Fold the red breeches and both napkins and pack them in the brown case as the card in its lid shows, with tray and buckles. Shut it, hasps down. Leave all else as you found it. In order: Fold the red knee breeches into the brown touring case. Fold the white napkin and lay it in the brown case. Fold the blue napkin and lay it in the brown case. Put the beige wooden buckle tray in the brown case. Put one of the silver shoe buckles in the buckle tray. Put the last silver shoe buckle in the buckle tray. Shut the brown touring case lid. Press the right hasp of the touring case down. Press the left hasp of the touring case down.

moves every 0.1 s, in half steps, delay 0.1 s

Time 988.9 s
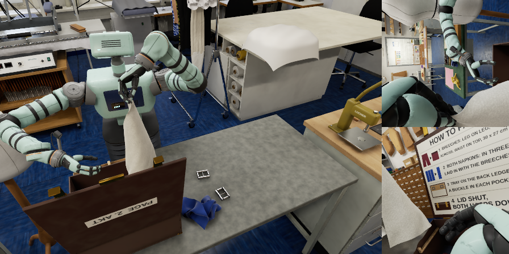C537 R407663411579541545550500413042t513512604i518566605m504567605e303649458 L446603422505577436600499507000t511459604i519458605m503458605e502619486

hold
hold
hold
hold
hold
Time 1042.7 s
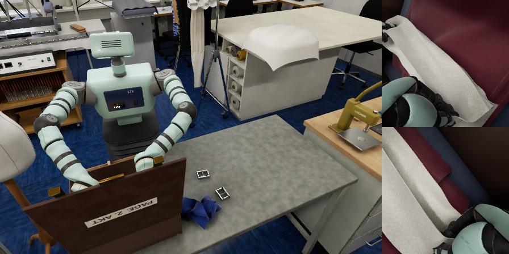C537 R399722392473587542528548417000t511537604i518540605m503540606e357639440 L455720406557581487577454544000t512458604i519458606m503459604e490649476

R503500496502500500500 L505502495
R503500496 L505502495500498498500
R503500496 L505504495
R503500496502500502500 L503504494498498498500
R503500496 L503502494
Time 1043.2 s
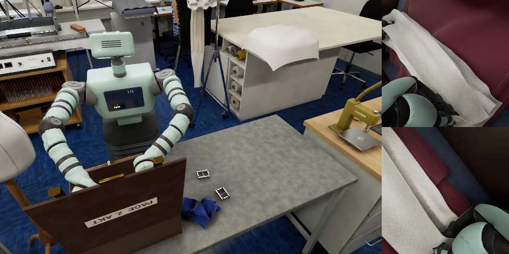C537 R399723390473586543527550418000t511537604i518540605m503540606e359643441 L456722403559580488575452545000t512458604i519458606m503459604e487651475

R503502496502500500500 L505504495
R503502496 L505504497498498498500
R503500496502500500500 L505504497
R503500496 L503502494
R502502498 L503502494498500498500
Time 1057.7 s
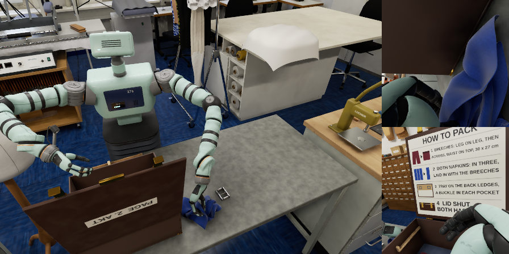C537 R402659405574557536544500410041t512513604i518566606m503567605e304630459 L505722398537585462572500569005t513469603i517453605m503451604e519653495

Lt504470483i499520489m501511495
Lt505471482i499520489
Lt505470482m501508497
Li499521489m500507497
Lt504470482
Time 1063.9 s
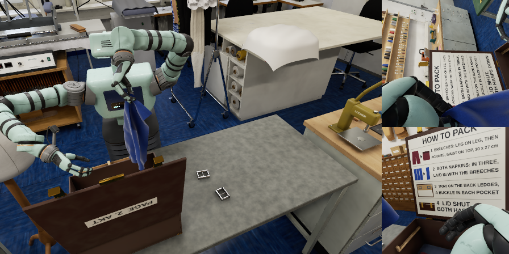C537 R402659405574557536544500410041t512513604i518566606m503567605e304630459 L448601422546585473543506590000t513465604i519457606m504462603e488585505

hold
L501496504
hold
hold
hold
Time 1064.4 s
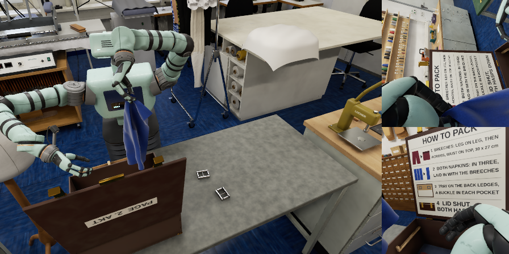C537 R402659405574557536544500410041t512513604i518566606m503567605e304630459 L448601422546585473543506590000t513465604i519457606m504462603e488585505

hold
hold
hold
hold
hold
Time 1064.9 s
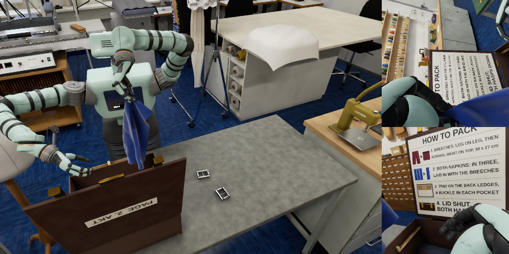C537 R402659405574557536544500410041t512513604i518566606m503567605e304630459 L448601422546585473543506590000t513465604i519457606m504462603e488585505

hold
hold
hold
hold
hold
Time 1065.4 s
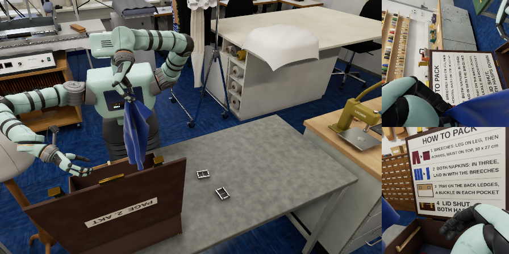C537 R402659405574557536544500410041t512513604i518566606m503567605e304630459 L448601422546585473543506590000t513465604i519457606m504462603e488585505

hold
hold
hold
hold
hold
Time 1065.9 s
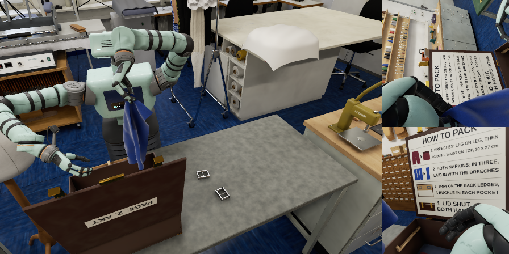C537 R402659405574557536544500410041t512513604i518566606m503567605e304630459 L448601422546585473543506590000t513465604i519457606m504462603e488585505

hold
hold
hold
hold
hold
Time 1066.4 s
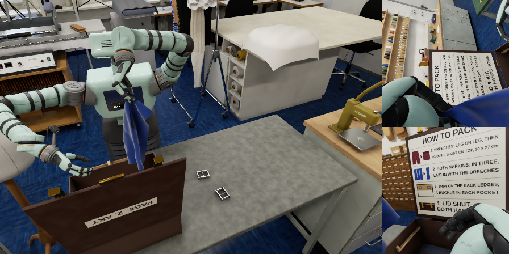C537 R402659405574557536544500410041t512513604i518566606m503567605e304630459 L448601422546585473543506590000t513465604i519457606m504462603e488585505

hold
hold
hold
hold
hold
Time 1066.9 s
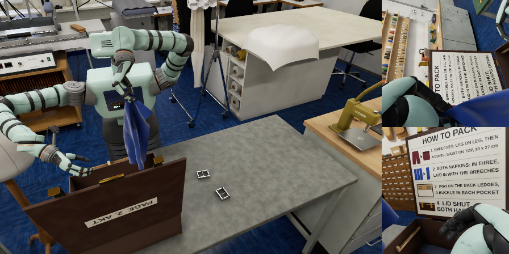C537 R402659405574557536544500410041t512513604i518566606m503567605e304630459 L448601422546585473543506590000t513465604i519457606m504462603e488585505

hold
hold
hold
hold
hold
hold
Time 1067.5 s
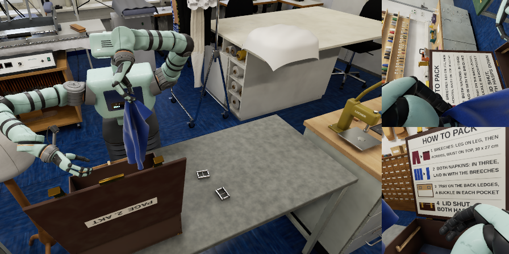C537 R402659405574557536544500410041t512513604i518566606m503567605e304630459 L448601422546585473543506590000t513465604i519457606m504462603e488585505

hold
hold
hold
hold
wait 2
R503498505500500498500 L501494504498504500500
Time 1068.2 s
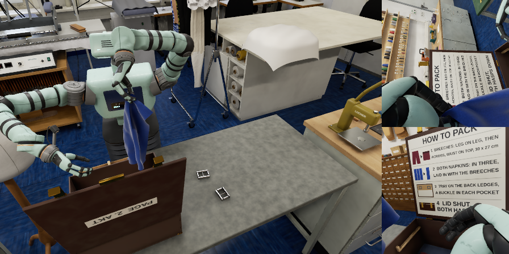C537 R402659405574557536544500410041t512513604i518566606m503567605e304630459 L448601422546585473543506590000t513465604i519457606m504462603e488585505

R505498507501500496500 L499492506498508498500
R507500509501500496500e499516496 L497488506496512497500
R507500509503502494500e499522496 L497484506497516495500e506502503
R509500510503502492500 L497482506495520493500
R509500510504502490500 L495478507493524493500
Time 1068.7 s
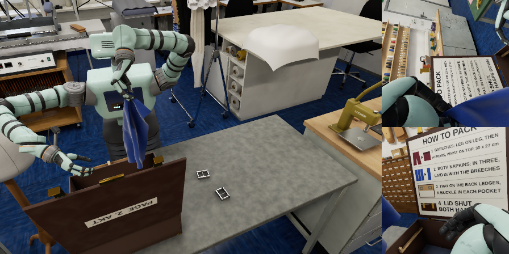C537 R403660406576554536543500410041t512513604i518566606m503567605e303632459 L447599422545583467551507586000t513465604i519457606m504462603e490586505

R510504512506500491500 L495480507495524495500
R511502510504500490500e499528496 L495480505495524495500
R511502510504502490500e499530496 L497482506493524493500
R509502510506502491500 L497482506493524493500
R509500510504502490500 L495482507495524493500
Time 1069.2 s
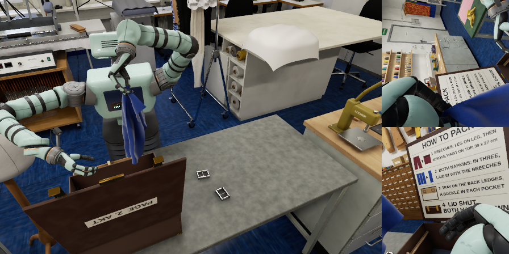C537 R405661408581545537542500409041t512513604i518566606m503567605e302638459 L445594422541577452570508571000t513464604i519456606m504462603e494588506

R510500512504502490500 L495482507495524493500i496527484
R509500510504502490500e501530496 L497482506493524493500
R509500508504500490500 L497484504493524495500
R509502508504500490500 L497484506495524495500t505465478
R509500510504502490500 L499484506495524495500
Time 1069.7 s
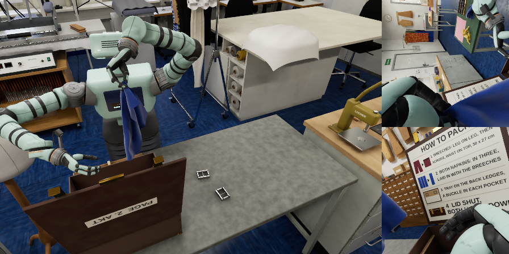C537 R408661410585536538541500409041t512513604i518566606m503567605e302644459 L443590422533572439585506553000t513464604i518456606m504462603e497591505

R509500510504502490500e502528498 L499484506492524497500
R509500510504502490500e505534497 L497486506494524497500
R509500508504500490500 L497486504494524497500
R509500508504500490500 L500486502494524497500
R509500508504502490500 L500486502494526497500
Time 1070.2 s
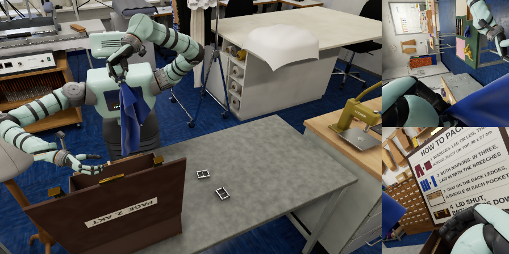C537 R410662412588527538540500408041t512513604i518566606m503567605e301650459 L442586423520567429595505532000t513462603i518457606m504462603e500594503

R509502508506502491500e504534501 L497486504494526497500
R509500508504502490500 L497486504494524497500
R507498507504502490500 L497488506494524497500
R507500507504500490500 L499488504494524497500
R507502507504500490500 L497488504494524497500
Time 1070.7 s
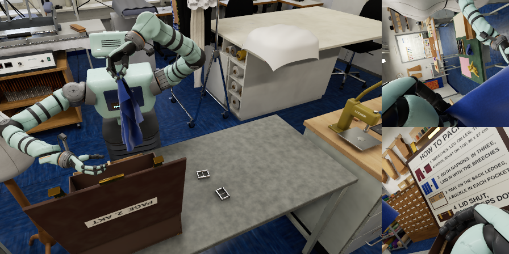C537 R412662413591518537538500408041t512513604i518566606m503567605e302657459 L441583423504563422600503508000t513462603i518457606m504462603e500598499

R503498507504502490500e508534501 L496488501494522497500
R503500507503502492500 L494490501494520499500
R496496501500500500500 L493500503502496500500
hold
hold
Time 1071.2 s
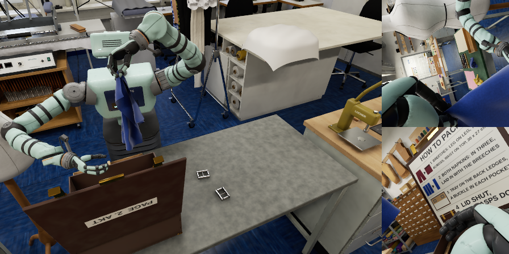C537 R413663414592513538538500408041t512513604i518566606m503567605e303661459 L440581422494560420600502494000t513462603i518457606m504462603e500600497

L497496504
R495496503
hold
hold
hold
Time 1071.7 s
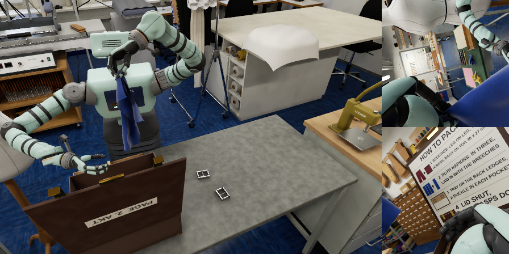C537 R413663414592513538538500408041t512513604i518566606m503567605e302661459 L441581422496561421600502496000t513462603i518457606m504462603e500599497

hold
hold
hold
hold
hold
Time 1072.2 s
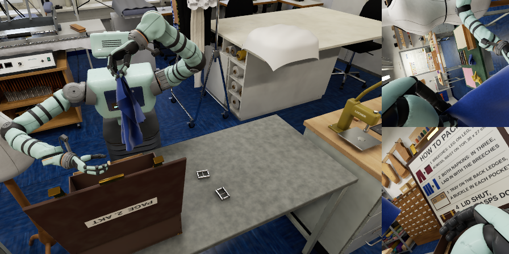C537 R413663414592513538538500408041t512513604i518566606m503567605e302661459 L441581422496561421600502496000t513462603i518457606m504462603e500599497

hold
hold
hold
hold
hold
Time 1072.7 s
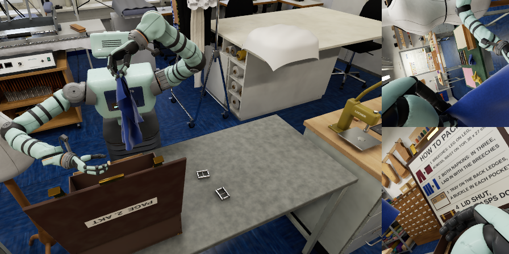C537 R413663414592513538538500408041t512513604i518566606m503567605e302661459 L441581422496561421600502496000t513462603i518457606m504462603e500599497

hold
hold
hold
hold
hold
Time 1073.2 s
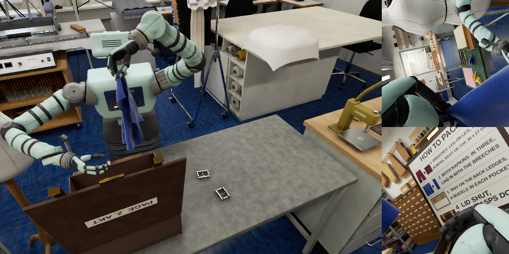C537 R413663414592513538538500408041t512513604i518566606m503567605e302661459 L441581422496561421600502496000t513462603i518457606m504462603e500599497

hold
hold
hold
hold
Re503494496
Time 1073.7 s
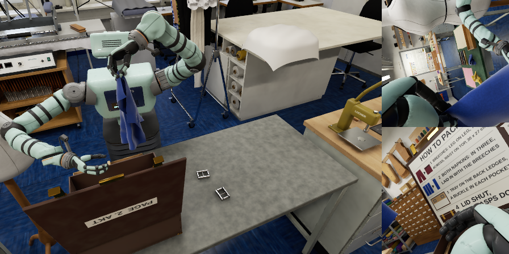C537 R413663414592513538538500408041t512513604i518566606m503567605e302661459 L441581422496561421600502496000t513462603i518457606m504462603e500599497

Re503484494
Re503482494
hold
hold
hold
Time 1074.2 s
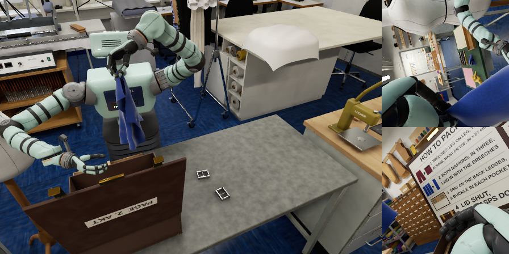C537 R413663414592513538538500408041t512513604i518566606m503567605e302657459 L440581423496561421600502496000t513462603i518457606m504462603e500599497

hold
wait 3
B500501500
B499509500
B496522500
B494534500
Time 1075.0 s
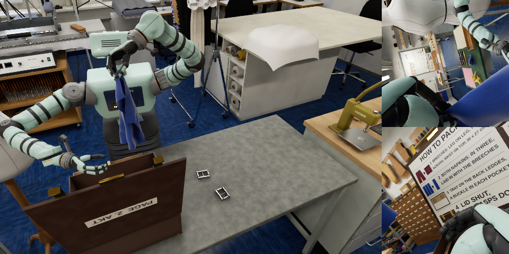C537 R413663414592513538538500408041t512513604i518566606m503567605e304657460 L440581422496561421600501496000t513462603i518457606m504462603e501599498

B494538500
B495532500
B497518500
hold
hold
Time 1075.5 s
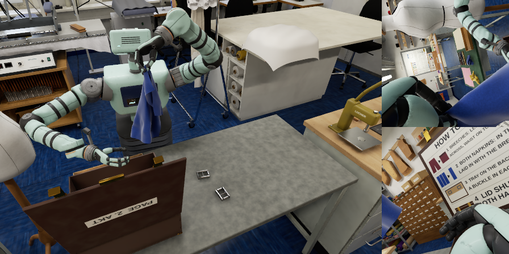C537 R432662423591515538538500408041t512513604i518566606m503567605e318657466 L461581432495560420600503496000t513462603i518457606m504462603e516599505

hold
hold
hold
hold
hold
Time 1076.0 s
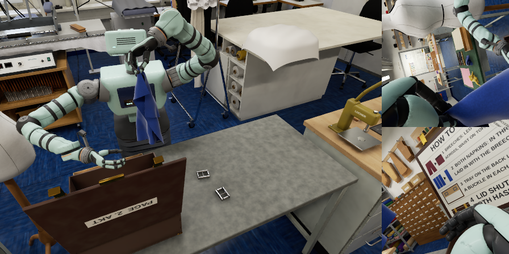C537 R429663421592513538538500408041t512513604i518566606m503567605e318657466 L456581430496561421600501496000t513462603i518457606m504462603e516599505

hold
hold
hold
hold
hold
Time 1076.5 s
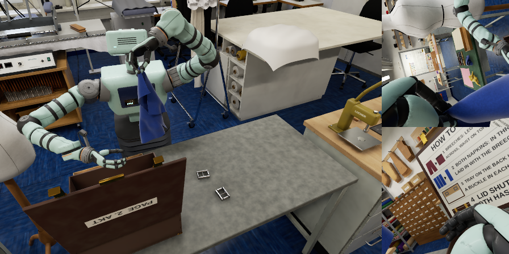C537 R428663421592513538538500407041t512513604i518566606m503567605e318657466 L455581430496561421600501496000t513462603i518457606m504462603e516599505

hold
hold
hold
hold
hold
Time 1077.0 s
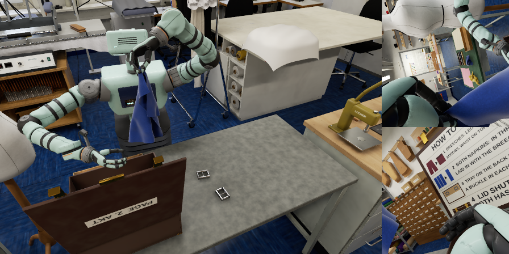C537 R429663421592513538538500407041t512513604i518566606m503567605e318657466 L456581430496561421600501496000t513462603i518457606m504462603e516599505

hold
hold
hold
hold
hold
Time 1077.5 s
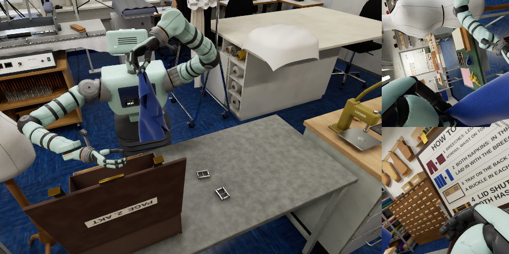C537 R429663421592513538538500407041t512513604i518566606m503567605e318657466 L456581430496561421600501496000t513462603i518457606m504462603e516599505

hold
hold
hold
hold
hold
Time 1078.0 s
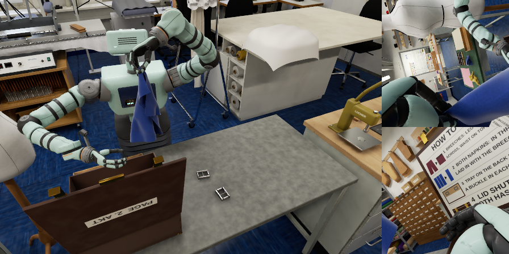C537 R429663421592513538538500407041t512513604i518566606m503567605e318657466 L456581430496561421600501496000t513462603i518457606m504462603e516599505

hold
hold
hold
hold
hold
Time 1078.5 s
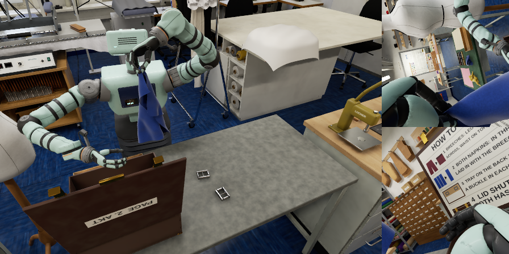C537 R429663421592513538538500407041t512513604i518566606m503567605e318657466 L456581430496561421600501496000t513462603i518457606m504462603e516599505

hold
hold
hold
hold
hold
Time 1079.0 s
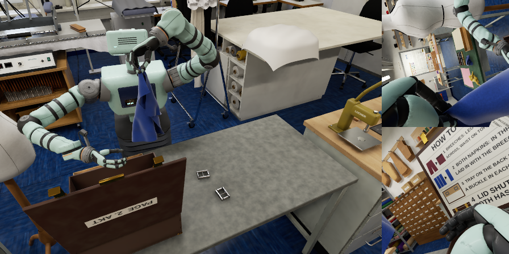C537 R429663421592513538538500407041t512513604i518566606m503567605e318657466 L456581430496561421600501496000t513462603i518457606m504462603e516599505

hold
hold
hold
hold
hold
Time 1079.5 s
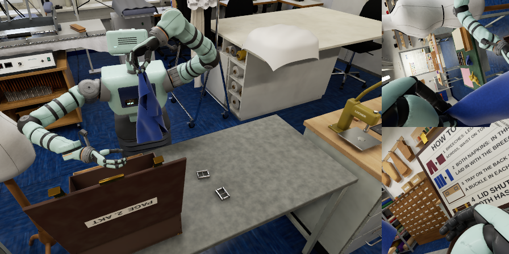C537 R429663421592513538538500407041t512513604i518566606m503567605e318657466 L456581430496561421600501496000t513462603i518457606m504462603e516599505

hold
hold
hold
hold
hold
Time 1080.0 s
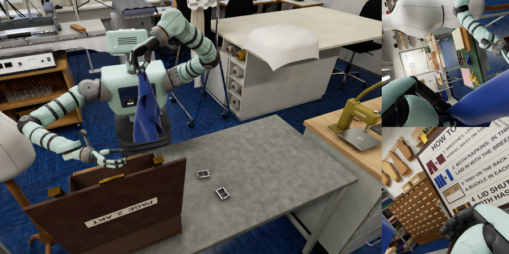C537 R429663421592513538538500407041t512513604i518566606m503567605e318657466 L456581430496561421600501496000t513462603i518457606m504462603e516599505

hold
hold
hold
hold
hold
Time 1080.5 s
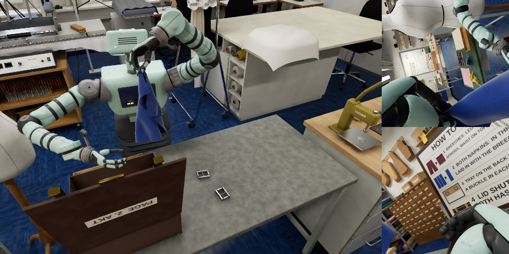C537 R429663421592513538538500407041t512513604i518566606m503567605e318657466 L456581430496561421600501496000t513462603i518457606m504462603e516599505

hold
hold
hold
hold
hold
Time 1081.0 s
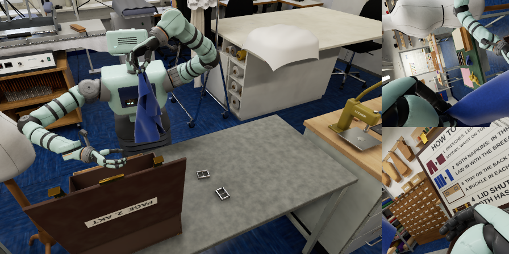C537 R429663421592513538538500407041t512513604i518566606m503567605e318657466 L456581430496561421600501496000t513462603i518457606m504462603e516599505

hold
hold
hold
hold
hold
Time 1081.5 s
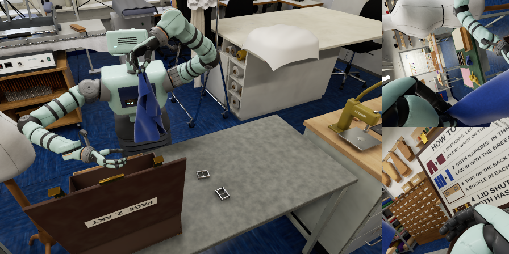C537 R429663421592513538538500407041t512513604i518566606m503567605e318657466 L456581430496561421600501496000t513462603i518457606m504462603e516599505

hold
hold
hold
hold
hold
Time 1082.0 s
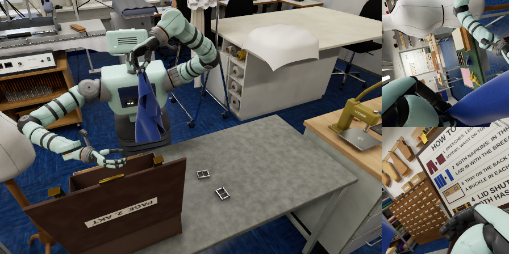C537 R429663421592513538538500407041t512513604i518566606m503567605e318657466 L456581430496561421600501496000t513462603i518457606m504462603e516599505

hold
hold
hold
hold
R501494506504500501500t500497500i500502500m500502500
R500492510510500500500
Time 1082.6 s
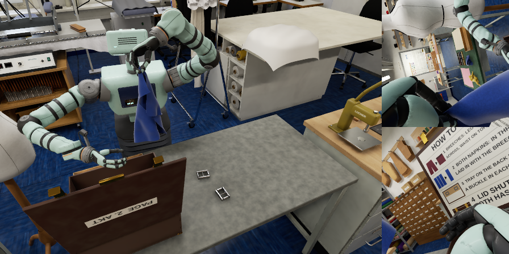C537 R429663421592513538538500407041t512513604i518566606m503567605e318657466 L456581430496561421600501496000t513462603i518457606m504462603e516599505

R502488514514502500500i500502500
R503486519520502501500e498480500
R508486524524500500500
R514484525526502500500
R518486525528502501500
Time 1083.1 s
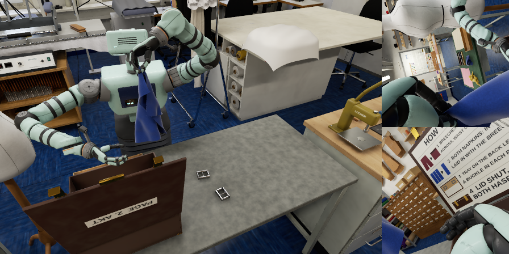C537 R429660425592507538537515408046t512510604i518568606m503569605e317652467 L456581430496561421600501496000t513462603i518457606m504462603e516599505

R522486526528502501500e510468491
R524488524528502501500e516470488
R527490523524502500500
R533490524514500500500
R538492525
